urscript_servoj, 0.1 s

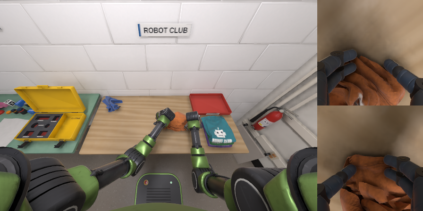R joints 1 3 98 -26 -74 -129, 528 -263 24, 0 7 -100, -65 76 5, 42, tips 0 -30 146, 12 29 147, -12 29 147. L joints -34 19 76 -37 -87 -100, 549 -25 27, 0 -5 -100, 70 71 -3, 42, tips 0 30 146, 12 -29 147, -12 -29 146. Torso joints 657. Base. Head 0 52. Camera 109 -1 856, 61 0 -79, 0 -100 0
servoj([0.0126, 0.0472, 1.7071, -0.4566, -1.2913, -2.2540]) # right
rq_move(170) # right
set_thumb([0.000, -0.030, 0.146]) # right
set_index([0.012, 0.029, 0.147]) # right
set_middle([-0.012, 0.029, 0.147]) # right
servoj([-0.5997, 0.3385, 1.3296, -0.6496, -1.5122, -1.7452]) # left
rq_move(170) # left
set_thumb([0.000, 0.030, 0.146]) # left
set_index([0.012, -0.029, 0.147]) # left
set_middle([-0.012, -0.029, 0.146]) # left
set_torso([0.657])
set_base([0.000, 0.000, 0.0000])
set_head([0.0013, 0.9076])

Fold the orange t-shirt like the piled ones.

servoj([0.0118, 0.0465, 1.7004, -0.4579, -1.2851, -2.2501]) # right
rq_move(169) # right
set_middle([-0.012, 0.029, 0.146]) # right
servoj([-0.6009, 0.3393, 1.3175, -0.6503, -1.5035, -1.7373]) # left
set_base([0.000, 0.000, -0.0002])
set_head([0.0013, 0.9087])
